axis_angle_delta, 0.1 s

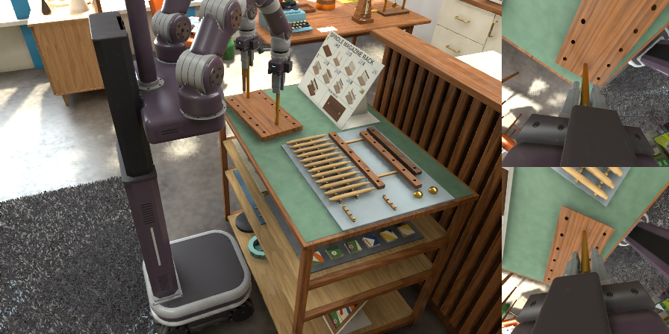R 424 107 200, -1 0 -100, -76 -65 1, 24. L 392 367 197, 0 0 -100, -88 -47 0, 24. Base. Camera -150 -1159 908, 27 74 -62, 94 -35 -1

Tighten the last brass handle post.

right position: 0.0 0.1 0.0; rotation: 0.00 0.00 1.00 28.5
left position: 0.0 0.0 0.0; rotation: 0.01 -0.01 1.00 28.5
base: 0.0 0.0 0.0
